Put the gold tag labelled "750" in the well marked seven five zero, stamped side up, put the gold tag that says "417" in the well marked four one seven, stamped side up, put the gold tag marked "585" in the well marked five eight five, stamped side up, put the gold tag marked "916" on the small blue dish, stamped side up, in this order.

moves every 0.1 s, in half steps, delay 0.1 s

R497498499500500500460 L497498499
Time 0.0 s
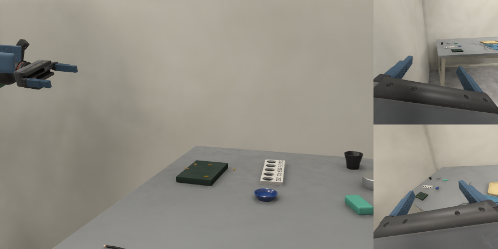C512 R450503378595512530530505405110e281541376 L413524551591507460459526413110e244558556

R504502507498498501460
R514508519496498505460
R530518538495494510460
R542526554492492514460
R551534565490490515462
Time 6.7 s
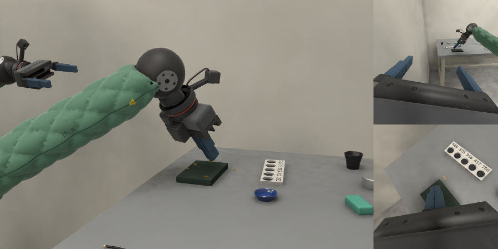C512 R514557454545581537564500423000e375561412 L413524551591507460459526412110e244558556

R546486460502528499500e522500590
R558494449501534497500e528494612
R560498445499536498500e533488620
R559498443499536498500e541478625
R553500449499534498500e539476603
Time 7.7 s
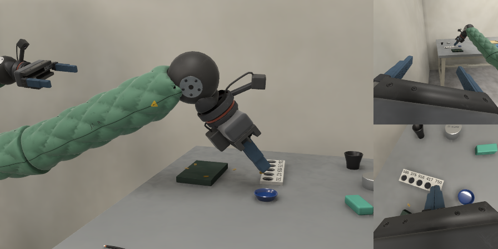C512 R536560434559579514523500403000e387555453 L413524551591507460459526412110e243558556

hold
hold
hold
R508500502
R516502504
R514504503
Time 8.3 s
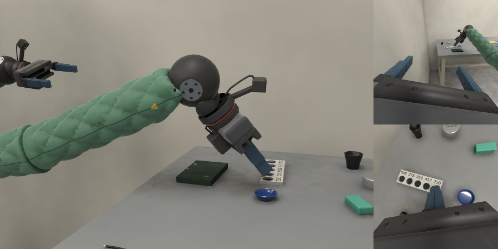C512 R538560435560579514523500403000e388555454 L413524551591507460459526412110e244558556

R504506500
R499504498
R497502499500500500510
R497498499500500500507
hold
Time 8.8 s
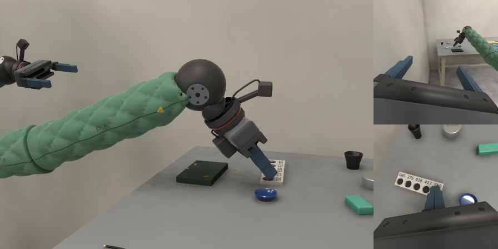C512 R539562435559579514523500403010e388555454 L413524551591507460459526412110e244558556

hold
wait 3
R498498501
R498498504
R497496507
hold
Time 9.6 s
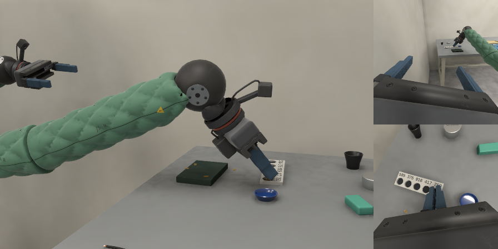C512 R538562435559579514523500403004e388555454 L413524551591507460459526412110e244558556

hold
R498498501
hold
hold
R497478499500494500500
R495460503500488500500
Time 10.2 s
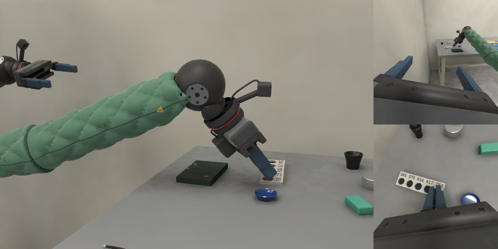C512 R538562436559579514523500403004e388555454 L413524551591507460459526412110e244558556

R492460510500478500500e515500475
R486474520500470500500e511504468
R482486528501464502500e505504466
R478494532501462502522e503504470
R476498533500460500500e502504468
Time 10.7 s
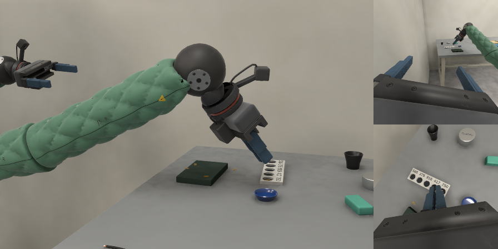C512 R536555440554580527545500411004e390555447 L413523551591507460459526412110e243558556

R474498534500460500500e503504470
R474496534500460500500e507502470
R476498533501460502500e510500470
R477498531501462502500
R481498526500464500500
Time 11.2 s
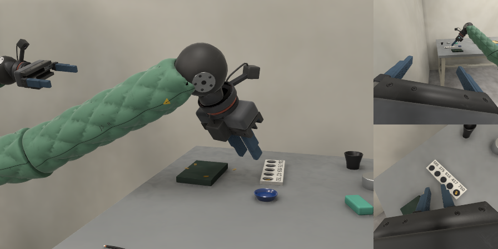C512 R530556449541580544573500432026e391556439 L413524551591507460459526412110e244558556

R481502523500466500500
R483506522500470500500
R484508519500474500500
R485512518501476502500
R488512514501480502500
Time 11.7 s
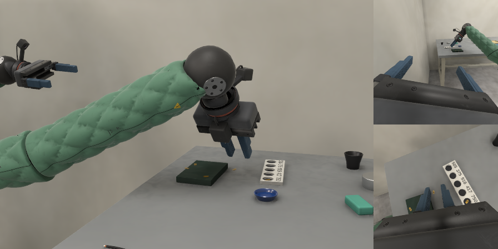C512 R526558455528580553589499454026e392556434 L413524551591507460459526412110e244558556

R492508510500486500500
R493502504500492500500
hold
hold
hold
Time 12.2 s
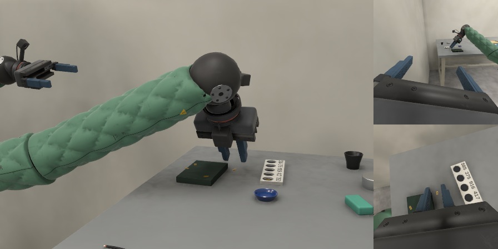C512 R524560456522580555593500463026e393556433 L413524551591507460459526412110e244558556

R498504501500500500474
R498510501
R498512501
R498512501
R502518499
R500514500
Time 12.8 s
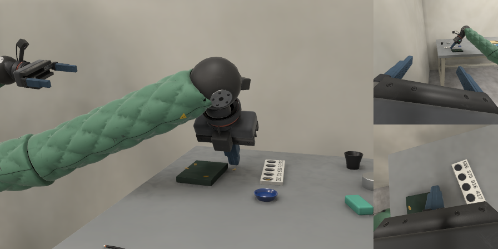C512 R524563457522580556593501463000e392556433 L413524551591507460459526412110e244558556

R504506502
R509504506
R514504508499504498500
R515504510500506500500
R512504512500508500500
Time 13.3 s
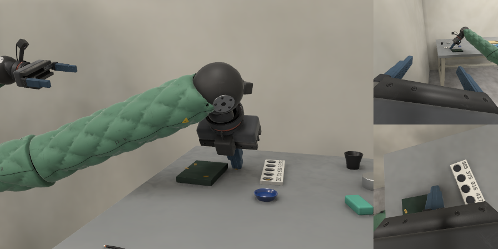C512 R527564458523580555592500461000e394556434 L412524551591507460459526412110e244558556

R509504515500510500500
R503504517500512500500
R496504516500514500500
R490504518500512500500
R488504519500510500500
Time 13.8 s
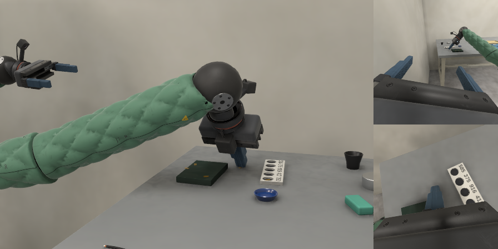C512 R528564460528580553588500452000e391556439 L413524551591507460459526412110e244558556

R488504519500510500500
R487504517500510500500e483504515
R488504514500510500500
R488504514501510502500
R486504516501508502500
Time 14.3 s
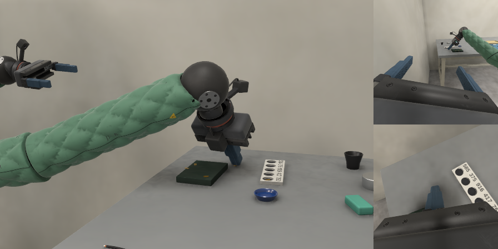C512 R526564464534580550583499445000e387557443 L413524551591507460459526412110e244558556

R485504514501508502500
R484504512500510500500
R483504510498510501500
R482504509499510503500
R483504506501512502500
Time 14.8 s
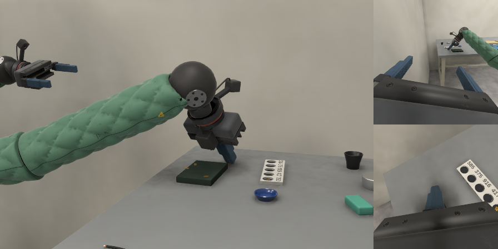C512 R523564467538580547578499438000e382558447 L413524551591507460459526412110e244558556

R482504504501512502500
R482504504501510502500
R482504504499510503500
R482504504498510501500
R482504504500510500500
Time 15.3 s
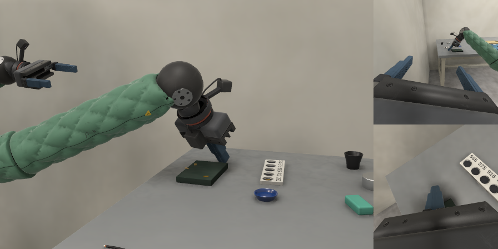C512 R519564468542580542571499430000e376559451 L413524551591507460459526412110e244558556

R480504503501508502500
R480504503501508502500
R482504504499510503500
R482504504499510503500
R483504503500510500500
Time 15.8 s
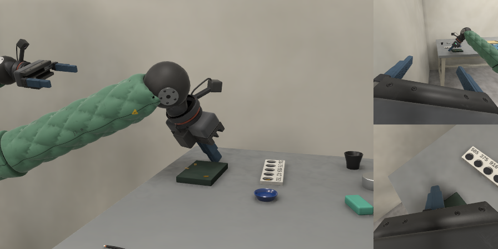C512 R515564469545580539566500425000e370559456 L412524551591507460459526412110e244558556

R483504503500510500500e481502511
R480504503501510502500e482502509
R480504503499510503500e484504500
R480504503499510503500e481504493
R482504501501510502500e483506487
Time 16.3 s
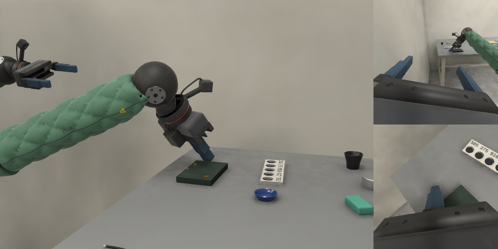C512 R511564469549580535559499419000e365560456 L412524551591507460459526412110e244558556

R483504503501510502500e483506484
R483504503501510502500e485506483
R482504504499508503500e483506484
R480504503499508503500e483506484
R482504501501510502500e485506483
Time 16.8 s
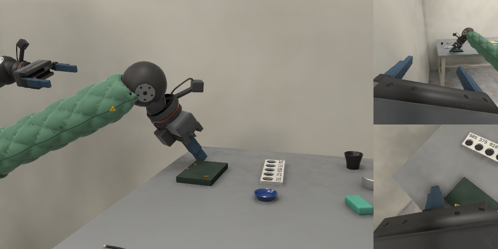C512 R507564470551580531552500414000e360562452 L412524551591507460459526412110e244558556

R482504501501510502500e485506483
R482504501501510502500e484504486
R482504504500510500500e485502498
R480504503500510500500e482500509
R480504503499510503500e484500505
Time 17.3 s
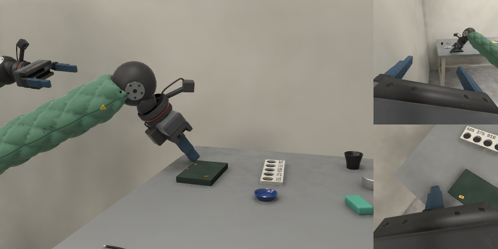C512 R503564471555580526544499410000e354563450 L412524551591507460459526412110e244558556

R483504503499510503500e489502493
R483504503501510502500e489504486
R482502501501510502500e488504484
R482502501501510502500e488502484
R483502503501508502500e492502486
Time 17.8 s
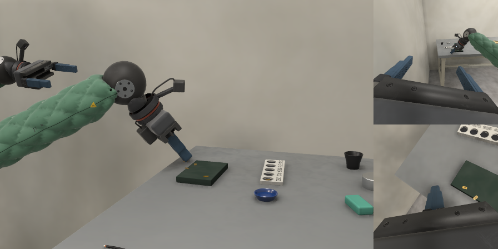C512 R499564472556580521536500407000e350564447 L412523551591507460459526412110e244558556

R488494500e500502493
R493484500499502503522e511500503
R499478498499500505500e519496519
R500478500499500505500e520492532
Re513494525
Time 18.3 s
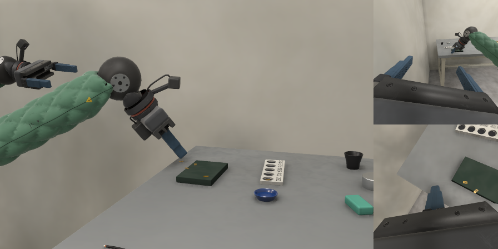C512 R497561472555581519533500406010e352563449 L413524551591507460459526412110e244558556

R499494498
hold
hold
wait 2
R499498498
hold
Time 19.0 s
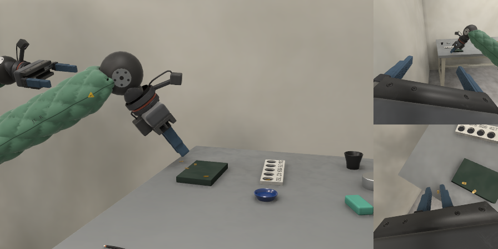C512 R497560473554582519533500406022e352563450 L412524551591507460459526412110e244558556

R501498497
R501500497
hold
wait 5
R501502495500500500478
R503506493
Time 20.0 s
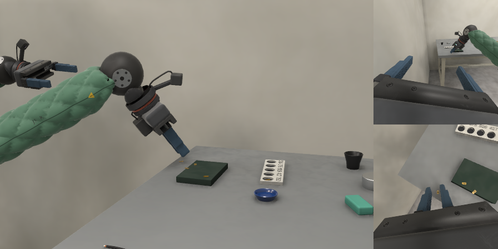C512 R498561472554582519533500406016e352563450 L412524551591507460459526412110e244558556

R501510495
R501512497
R499512498
R499512498
R496508500e502502485
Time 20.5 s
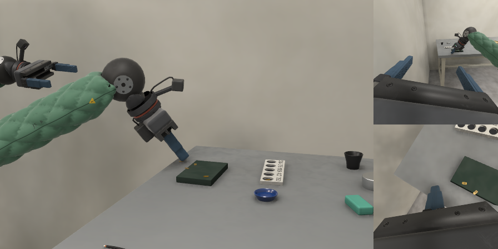C512 R498564472554582519533500406000e351563450 L412524551591507460459526412110e244558556

R492504502e502504473
R489504502e500502481
R489504502e497500495
R488504503e497500502
R486504504e495500503
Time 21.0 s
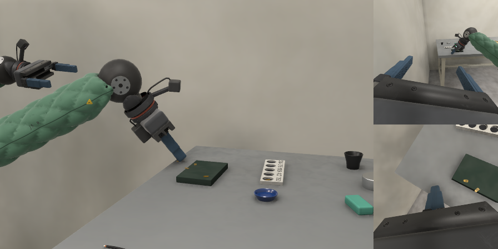C512 R496564473555582519533500405000e350564446 L412524551591507460459526412110e244558556

R488504503e495500503
R489504502e498500504
R492496502e505500504
R496486500499500503522e509498504
R497480499
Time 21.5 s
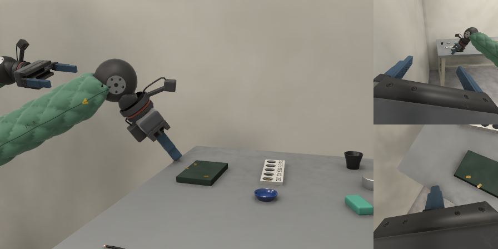C512 R494562474554582518533500405000e348564447 L413524551591507460459526412110e244558556

R499478498
hold
R498492497
hold
hold
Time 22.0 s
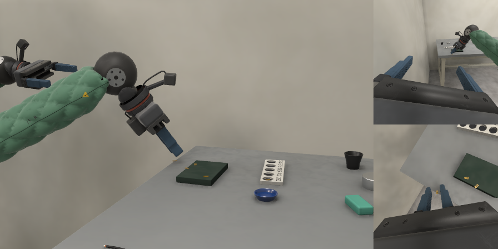C512 R494560473554582518533500405022e349564447 L412524551591507460459526412110e244558556

hold
R499498498495498499492
R497496499488498496500
R496496500480496491500
R494494501474494488500e488502500
R494494501468492486500
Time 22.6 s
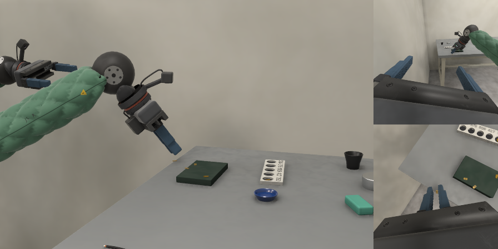C512 R493560474558581509535486407014e348564446 L412524551591507460459526412110e244558556

R493494504466492486500
R494498501465494484500e485500490
R494498501465494484500e480500498
R492496502465492484500
R494496501466492486500
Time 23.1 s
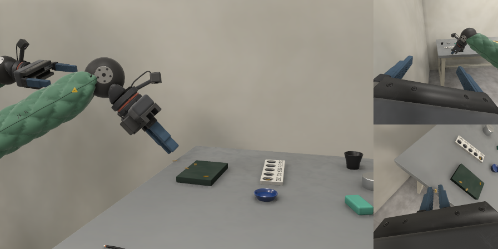C512 R492559475568572489537453420014e343564443 L412524551591507460459526412110e244558556

R493500500466492486500
R493500500465494484500
R494502501465494484500e477498500
R496502500466492486500e476498510
R494504501466492486500
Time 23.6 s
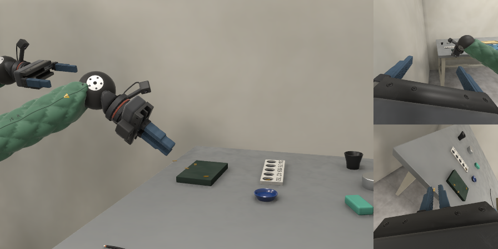C512 R491560475578556473533426441014e337565440 L412523551591507460459526412110e244558556

R494504501465492484500
R496506500465492484500
R495510499465492484500e501502460
R496510498467492485500e506504456
R499510498467492485500e510502459
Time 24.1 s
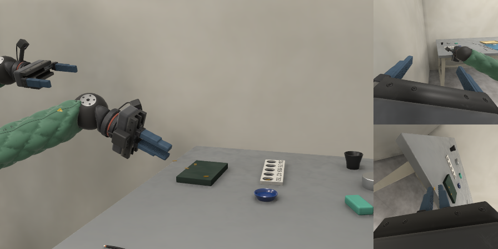C512 R489562476587533464524407473014e335565431 L412524551591507460459526412110e244558556

R499510498468494486500e512502462
R501510497471494487500
R503508498478494490500
R507506496487496494500
R504502495493498497500
